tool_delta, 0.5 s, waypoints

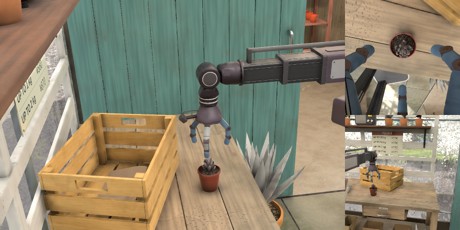R 84 670 1222, -1 100 0, 20 0 98, 110, tips 0 -63 146, 55 32 146, -54 31 146. Camera 844, -2 41 91, 100 6 0

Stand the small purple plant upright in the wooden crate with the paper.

R500500523500500500499t500501500i500500500m500500500
